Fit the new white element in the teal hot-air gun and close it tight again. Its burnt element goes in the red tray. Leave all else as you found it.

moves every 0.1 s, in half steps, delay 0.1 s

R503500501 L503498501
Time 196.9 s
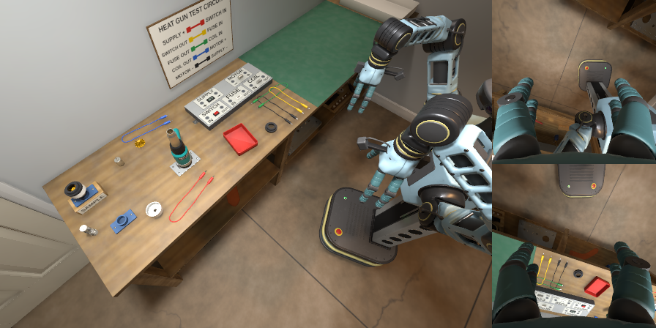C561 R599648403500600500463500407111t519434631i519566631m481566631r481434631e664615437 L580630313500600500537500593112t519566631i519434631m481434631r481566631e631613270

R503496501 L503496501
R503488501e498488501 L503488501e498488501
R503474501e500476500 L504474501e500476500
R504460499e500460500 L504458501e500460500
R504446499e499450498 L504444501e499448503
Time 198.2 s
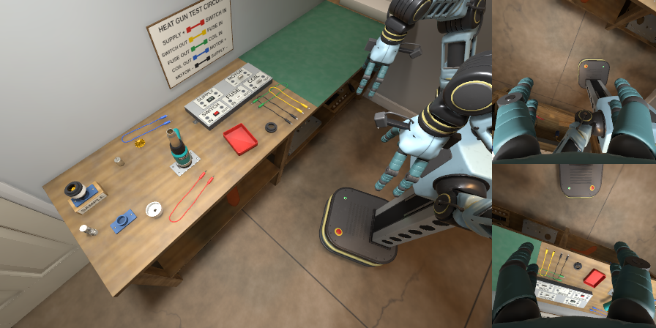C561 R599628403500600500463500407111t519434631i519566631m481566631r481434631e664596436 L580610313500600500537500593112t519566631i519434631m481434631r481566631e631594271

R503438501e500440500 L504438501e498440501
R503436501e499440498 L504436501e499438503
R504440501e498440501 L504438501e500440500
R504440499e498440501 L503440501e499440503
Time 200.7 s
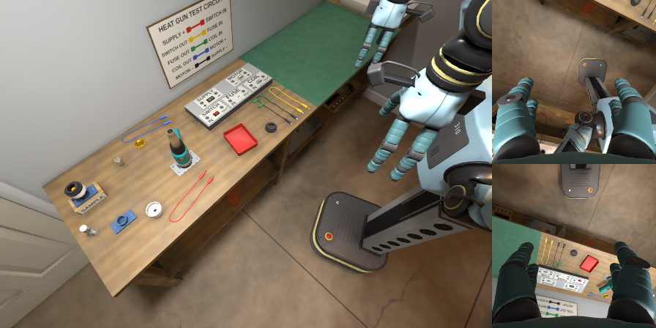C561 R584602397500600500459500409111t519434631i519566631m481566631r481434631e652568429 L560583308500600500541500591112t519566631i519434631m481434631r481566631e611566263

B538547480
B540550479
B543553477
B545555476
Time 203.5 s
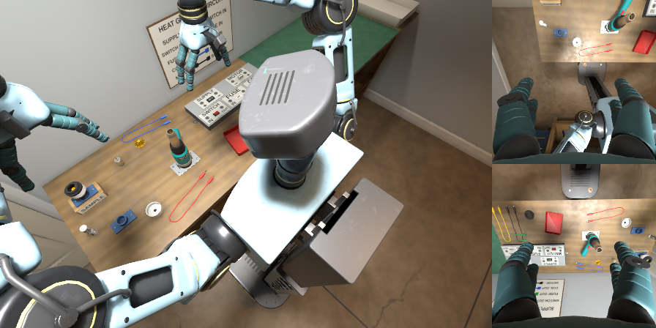C561 R471602378500600500430500428111t519434631i519566631m481566631r481434631e544568384 L420583302500600500569500572112t519566631i519434631m481434631r481566631e450566242

hold
R502500499500502500500
R500502500500508500500
R494504502503518501500e486506503
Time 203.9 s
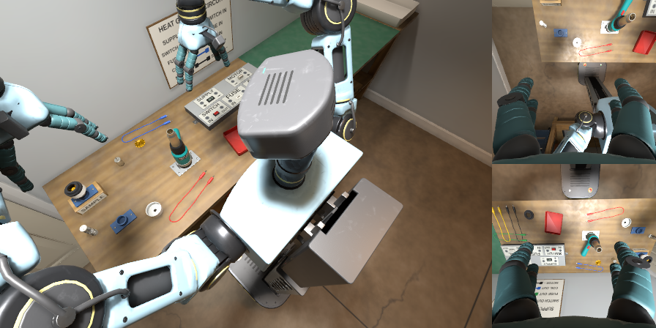C561 R471602378500600500430500428111t519434631i519566631m481566631r481434631e544568384 L419583302500600500569500572112t519566631i519434631m481434631r481566631e450566243

R484510503504532501500
R474516505506546500500e469516509
R466522506507560502500e461520510
R458526506507574502500e454526514
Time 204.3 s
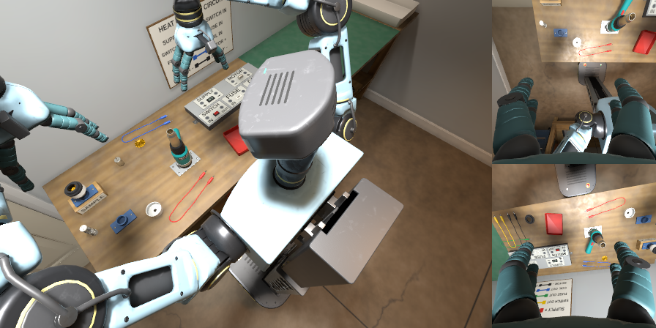C561 R468603379501600502419502441111t519434631i519566631m481566631r481434631e542569384 L419583302500600500569500572112t519566631i519434631m481434631r481566631e450566243

R451532505508588504500e449532512
R446536504506600506500e443536512
R442544504507610508500e438542511
R437548503506618511500e436548512
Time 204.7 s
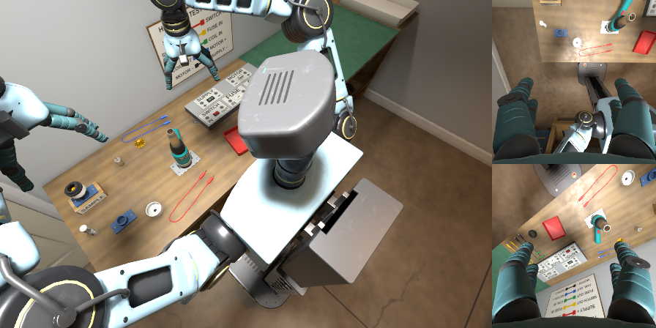C561 R460608380501600506401502484111t519434631i519566631m481566631r481434631e534573386 L419583302500600500569500572112t519566631i519434631m481434631r481566631e450566242

R435554502505626513500e434554511
R432558501503632514500e433560509
R434562498501638515500e434566506
R435566495499642515500e436568504
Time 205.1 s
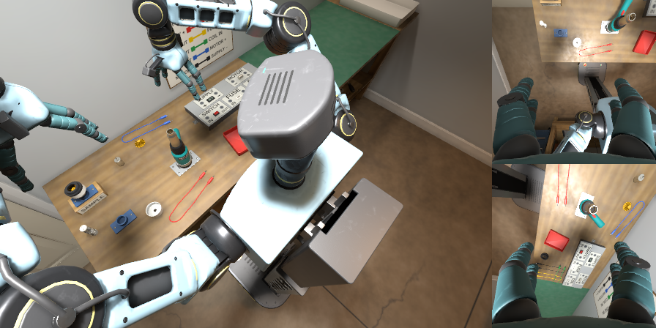C561 R449617380500600508413496549111t519434631i519566631m481566631r481434631e524581388 L419583302500600500569500572112t519566631i519434631m481434631r481566631e450566242

R439568494497644516500e439572502
R442570493495642515500e445574500
R449572493494640513500e448574497
R454572491493636509500e453572493
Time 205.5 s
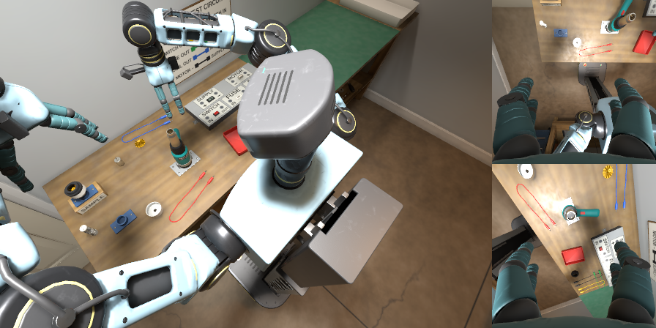C561 R439627379498600507471493595111t519434631i519566631m481566631r481434631e514592388 L419583302500600500569500572112t519566631i519434631m481434631r481566631e450566242

R461572491492630507500e457568492
R467568490491622505500e462564490
R471564491493610505500e469560490
R478558493494598502500e473554488
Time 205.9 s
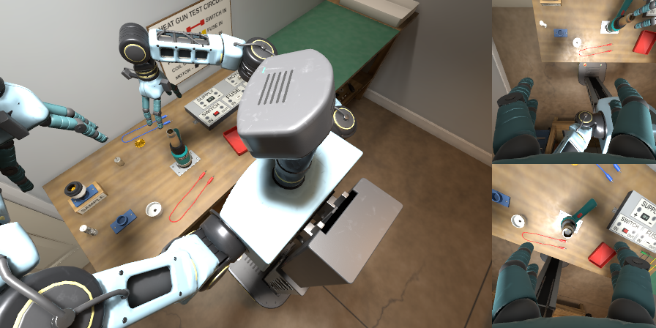C561 R433638378499600503538497592111t519434631i519566631m481566631r481434631e507602387 L419583302500600500569500572112t519566631i519434631m481434631r481566631e450566242

R483550493494584500500e479544488
R487542494496568499500e481536488
R492532494496552499500e488528491
R496522495498536501500e492520494
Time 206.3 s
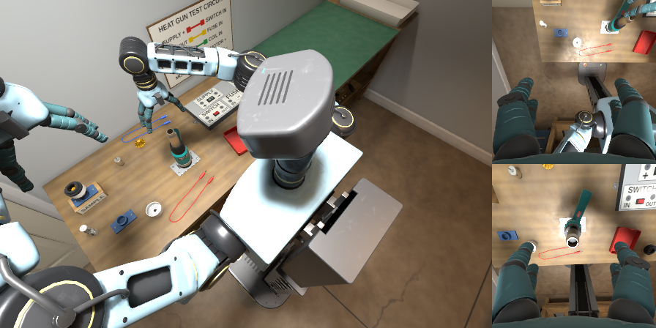C561 R429646377500600501574500567111t519434631i519566631m481566631r481434631e503610386 L419583302500600500569500572112t519566631i519434631m481434631r481566631e450566242

R501512497
hold
hold
hold
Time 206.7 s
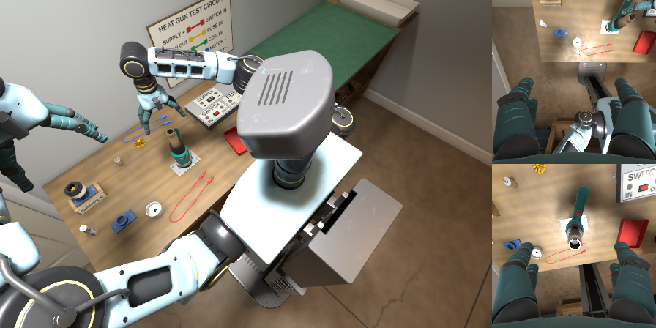C561 R429648377500600500582500557111t519434631i519566631m481566631r481434631e503612385 L419583302500600500569500572112t519566631i519434631m481434631r481566631e450566243

R504500501500500500500
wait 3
R504498501
R506496500
hold
R506498500
hold
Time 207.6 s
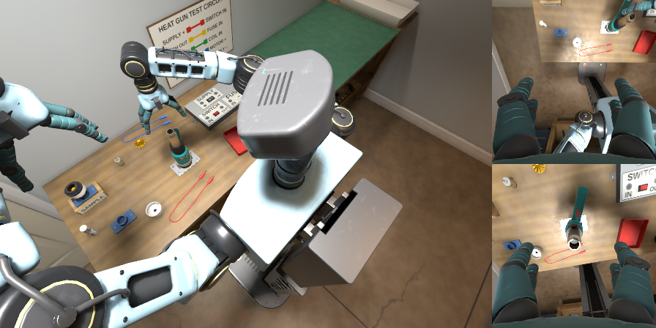C561 R429648377500600500582500557111t519434631i519566631m481566631r481434631e503612386 L419583302500600500569500572112t519566631i519434631m481434631r481566631e450566243

hold
hold
R506516498t500508500i500492500m500492500r500508500
R506538498500498500500t500512500i500488500m500488500r500512500
R508572497500496500500t500511500
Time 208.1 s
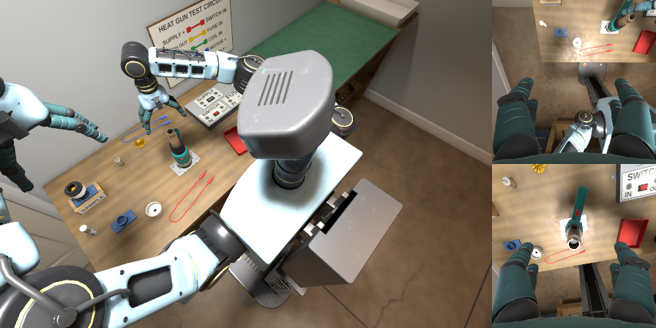C561 R429649377500600500582500557111t519435631i519565631m481565631r481435631e503612386 L419583302500600500569500572112t519566631i519434631m481434631r481566631e450566243

R508598497500494500500t500511499i500489499m500489499r500511499
R506614498500494500500t500511500i500489500m500489500r500511500
R506618500500494500500t500511500i500489500m500489500r500511500
R504608499t500512500i500488500m500488500r500512500
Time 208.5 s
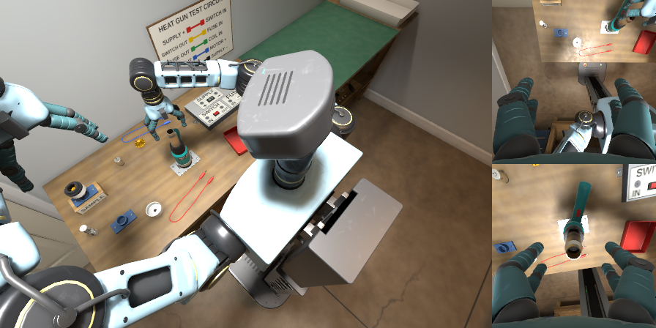C561 R430662376500600500581500559083t519451631i519551631m481551631r481449631e504619389 L419583302500600500569500572112t519566631i519434631m481434631r481566631e450566243

R504594499500496500500t500510500i500489500m500489500r500511500e504540505
R504576499t500507500i500489500m500489500r500511500
R504560501i500497500m500497500r500503500
R504546501t500505500i500490500m500490500r500510500
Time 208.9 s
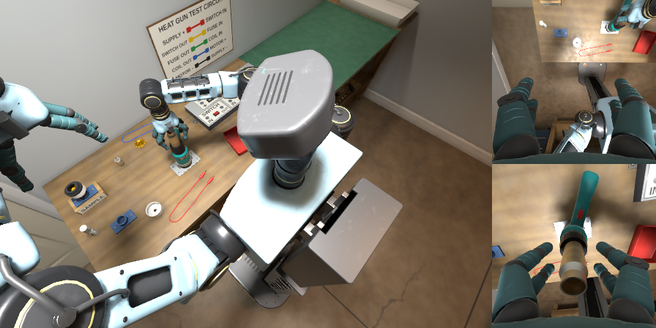C561 R430677376501600500579499561059t519463631i519538631m481538631r481462631e505627390 L419583302500600500569500572112t519566631i519434631m481434631r481566631e450566242

R504534501t500505500i500495500m500495500r500505500
R504522501t500505500i500495500m500495500r500505500
Rt500505500i500496500m500496500r500504500
Rt500510498i500484497m500484497r500516497
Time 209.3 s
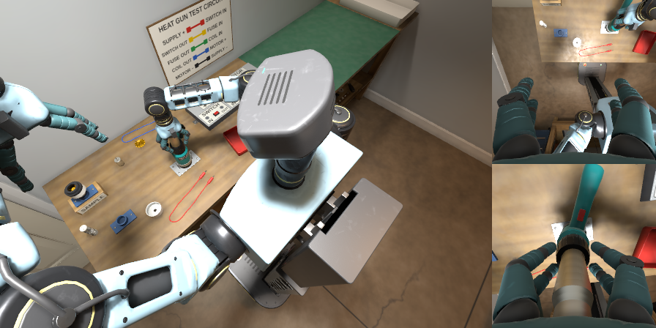C561 R430684376501600500579499561047t519468631i519532631m481531631r481469631e505630391 L419583302500600500569500572112t519566631i519434631m481434631r481566631e450566242

Rt500503500i500497500m500497500r500503500
hold
Ri500503500m500504500
Rt500505499i500492498m500492498r500509498
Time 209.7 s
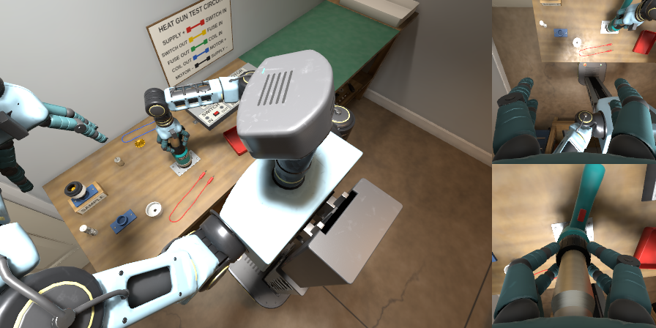C561 R430684376501600500579499561038t519472631i519527631m481526631r481472631e505630391 L419583301500600500569500572112t519566631i519434631m481434631r481566631e450566242

Rt500517495i500474491m500474491r500527491
Rt500528489i500460480m500459480r500541480
Rt500530486i500458476m500458476r500545475
R503498501500492500500t500529487
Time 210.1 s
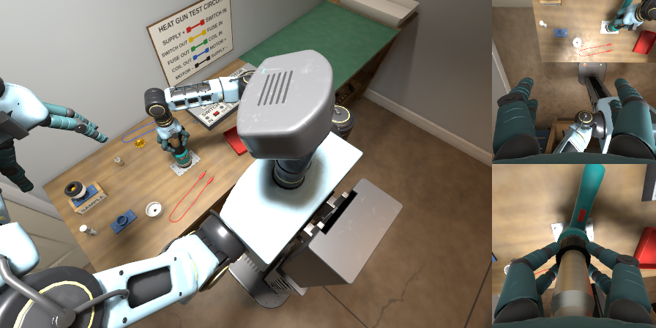C561 R430684376501600500579499561032t519475630i519523630m481523630r481474631e505630391 L419583301500600500569500572112t519566631i519434631m481434631r481566631e450566242

R503498501500456500500i500460477r500543476
R503498501499414503500t499527488
R503498501499378503500
R503498501499360503500e501498502
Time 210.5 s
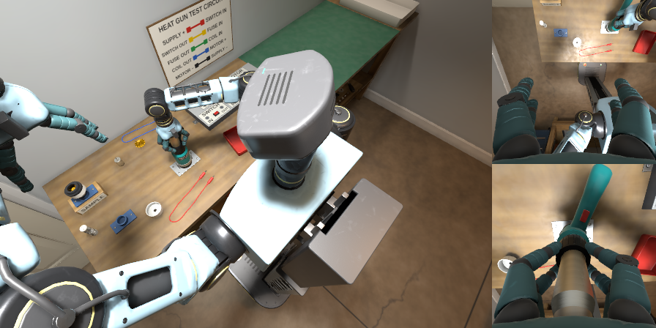C561 R430684376501600500567499574030t520476630i519523630m481522630r481475631e505630391 L419583301500600500569500572112t519566631i519434631m481434631r481566631e450566242

R502498499500352500500
R504498499500350500500
R504498499500350500500e502496499
R504498501498350501500
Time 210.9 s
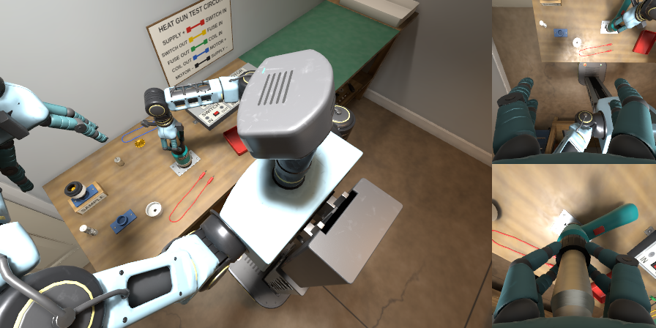C561 R430684376501600500498500600030t520476630i519523630m481522630r481476631e505630391 L419583302500600500569500572112t519566631i519434631m481434631r481566631e450566242

R504498501498350501500
R504498501498350501500e503494501
R506498500498350501500
R506498500500350500500
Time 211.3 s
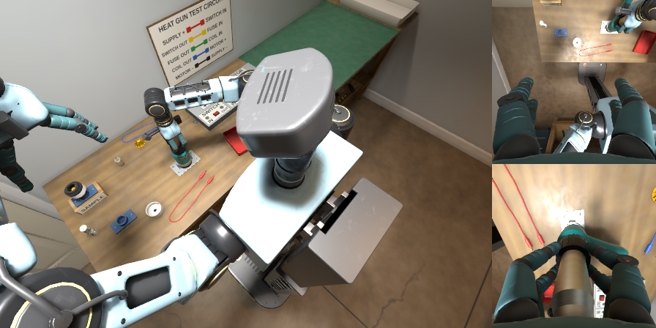C561 R429684376500600500427500569030t520476630i519523630m481522630r481476631e505629391 L419583301500600500569500572112t519566631i519434631m481434631r481566631e450566242

R506498500500352500500
R506498500500352500500
R506498500499350498500e499498496
R507498502499350498500
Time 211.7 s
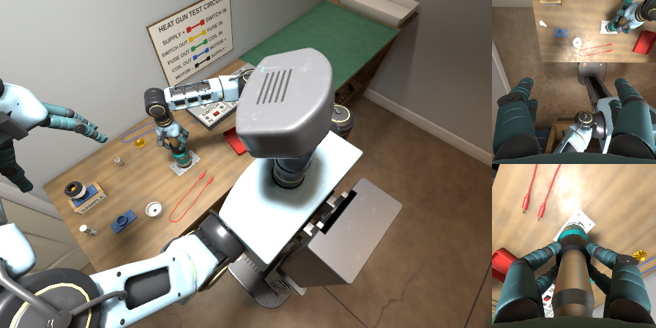C561 R429684376499600501400499497030t520476630i519523630m481522630r481476631e505629391 L419583301500600500569500572112t519566631i519434631m481434631r481566631e450565242

R507498502499350498500
R507498502499350498500
R507498502499350498500e499496496
R505498502500350500500
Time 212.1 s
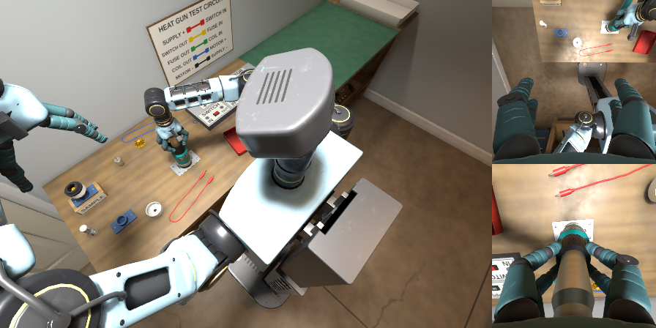C561 R429684376500600500433500426030t520476630i519523630m481522630r481476631e505629391 L419583301500600500569500572112t519566631i519434631m481434631r481566631e450565242

R505498502502352499500
R505498502502352499500i501459476m501460476r501542475
R506498504502352499500i501459476m501460476r501542475e497494497
R506498504502350499500i501459476m501460476r501542475
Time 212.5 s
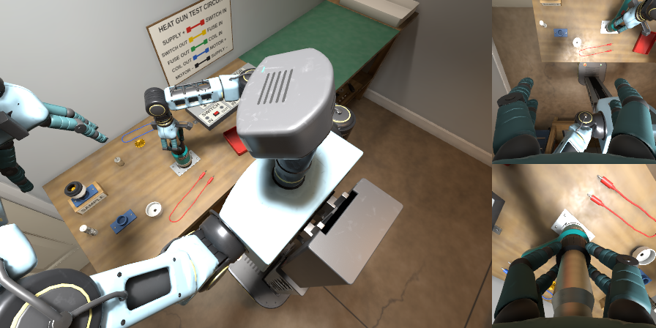C561 R429684376500600500506500400030t520476630i519523630m481522630r481476631e505628391 L419583301500600500569500572112t519566631i519434631m481434631r481566631e450565242

R506498504502350499500i501459477m501460477r501542476
R504498505502350499500i501459477m501460477r501542476
R503498503502350499500i501459476m501460476r501542475
R503498503500358500500t499521492i501468484m501468484r501534484e499496496
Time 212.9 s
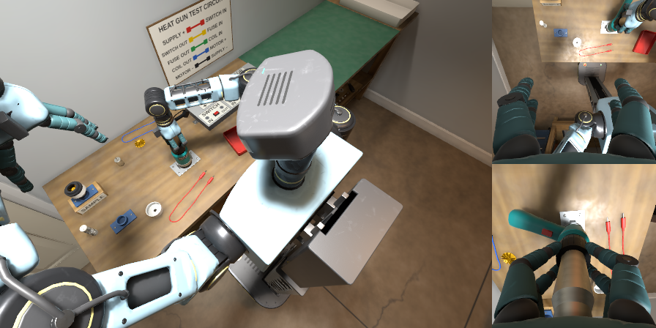C561 R430684376500600500575500434030t520476630i519523630m481522630r481476631e505628391 L419583301500600500569500572112t519566631i519434631m481434631r481566631e450566242

R503498503501392502500t499507498i500488496m500488496r500512496
R503498503501432502500t500499500i500501500m500501500r500499500
R503498503503466501500t500497500i500503500m500503500r500497500
Rt500495500i500504500m500505500r500496500
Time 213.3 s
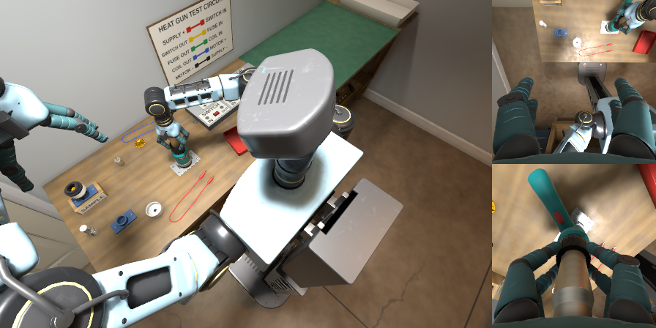C561 R430684376500600499600500492033t520475630i519524630m481523630r481474631e505628391 L419583302500600500569500572112t519566631i519434631m481434631r481566631e450566242

Rt499493500i500507500m500508500r500494500
Rt499494501i500507501m500509501r500494500
Rt499497501i500505501m500505501
Rr500499500
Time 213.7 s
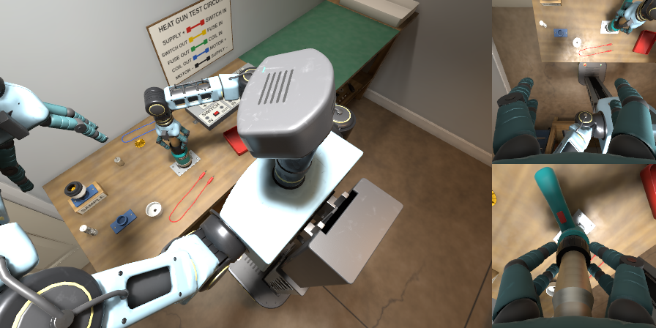C561 R430684376500600500600500498045t519468630i519530630m481530631r481469631e505627391 L419583302500600500569500572112t519566631i519434631m481434631r481566631e450566242

hold
hold
hold
R502498499
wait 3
R504498499500546500500
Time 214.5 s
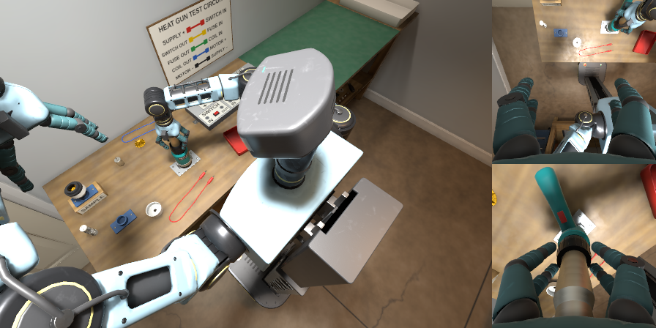C561 R430684376500600500600500498049t519468631i519533631m481533631r481467631e505627391 L419583302500600500569500572112t519566631i519434631m481434631r481566631e450566242

R504500499500594500500
R504500499500634500500e497500497
R504500499500650500500
R503500501500654500500
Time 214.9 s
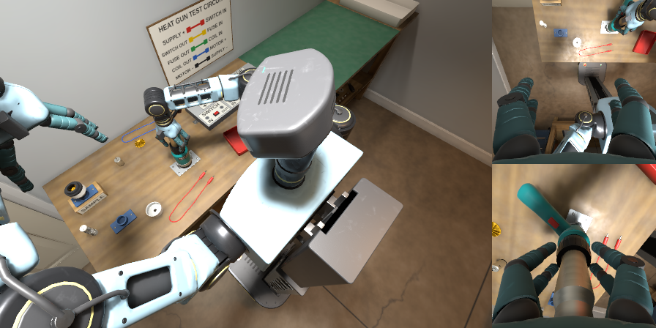C561 R430684376500600500589500454049t519468631i519533631m481533631r481467631e505628391 L419583302500600500569500572112t519566631i519434631m481434631r481566631e450566242

R503498501500656500500
R503498501501656502500e499502498
R504500499501656502500
R504500499501658502500
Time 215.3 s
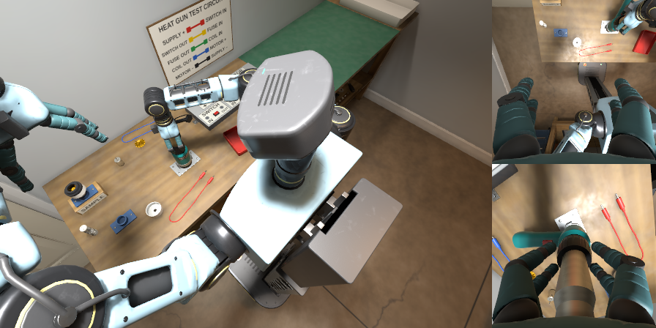C561 R429684376500600500526500404049t519468631i519533631m481533631r481467631e505628391 L419583302500600500569500572112t519566631i519434631m481434631r481566631e450566243

R504500499498658501500e497500499
R504500501498658501500
R503498501500658500500
R503498501500656500500
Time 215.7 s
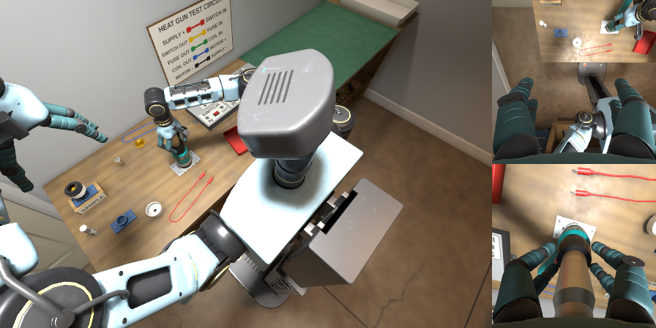C561 R430684376500600500446500416049t519468631i519533631m481533631r481467631e505628391 L419583302500600500569500572112t519566631i519434631m481434631r481566631e450566242

R502498499500656500500e497500497
R504500499500656500500
R504500501500658500500
R504500501500658500500
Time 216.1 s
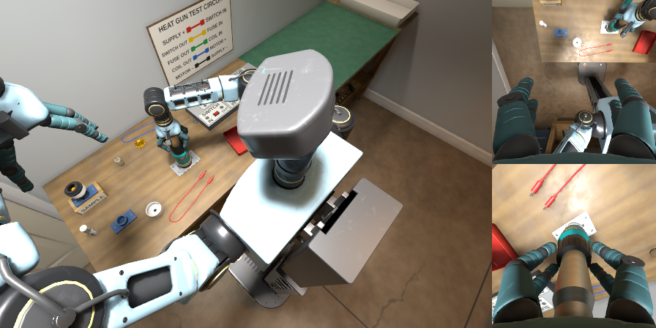C561 R429684376500600500401500483049t519468631i519533631m481533631r481467631e505628391 L419583302500600500569500572112t519566631i519434631m481434631r481566631e450566242

R504500501501658502500e498498501
R504500501501658502500
R504498501501656502500
R502498499500656500500
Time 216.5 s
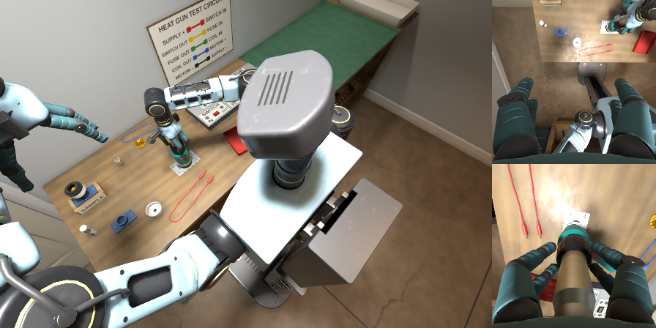C561 R430684376500600500422500562049t519468631i519533631m481533631r481467631e505629391 L419583302500600500569500572112t519566631i519434631m481434631r481566631e450566243

R502498499500650500500
R502500499500612500500
hold
hold
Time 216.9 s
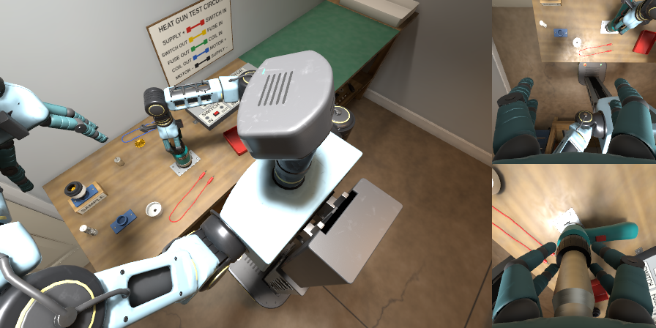C561 R429684376500600500484500599049t519468631i519533631m481533631r481467631e505630390 L419583302500600500569500572112t519566631i519434631m481434631r481566631e450566243

R504498501t500506500i500494500m500494500r500506500
Rt500504500i500497500m500497500r500503500
Rt500509499i500486497m500486497r500513498
Rt500504500i500495500m500495500r500504500
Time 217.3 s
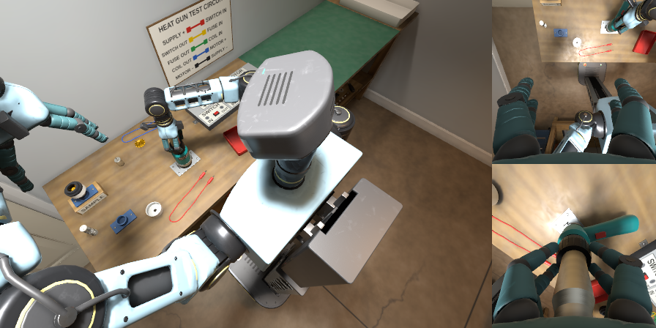C561 R430684376500600500490500600041t519472631i519529631m481529631r481471631e505630391 L419583302500600500569500572112t519566631i519434631m481434631r481566631e450566243

Rt500501500i500495500m500495500r500504500
Rt500507498i500488497m500489497r500512497
Rt500519494i500471489m500471489r500529489
Rt500529487i500458477m500458477r500543477
R504498499500494500500t500529487i500457476m500458476r500543476
R502498499500454500500i500458476e497492497
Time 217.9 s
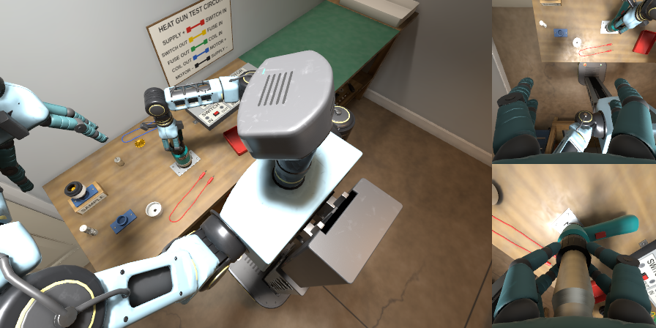C561 R430684376500600500490500600033t519475630i519524631m481523631r481475630e505630391 L419583302500600500569500572112t519566631i519434631m481434631r481566631e450566243

R502498499500410500500r500541477
R502498499498372501500t499527489
R504498499498354501500
R504498499498348501500e500498500
